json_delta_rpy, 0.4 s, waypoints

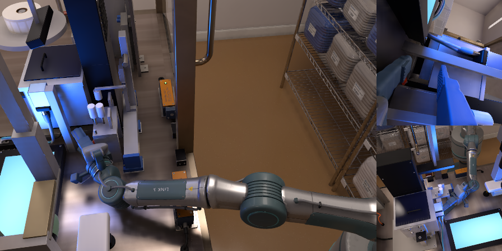R 893 -449 88, 47 -88 4, 0 4 100, 59. Camera 660 264 848, -10 -67 -73, -99 14 0

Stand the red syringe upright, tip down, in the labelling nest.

{"arm": {"position": {"x": 1.1, "y": 6.8, "z": -1.6}, "rotation": {"roll": 0.7, "pitch": -0.1, "yaw": 1.7}, "grip": 0.69}}
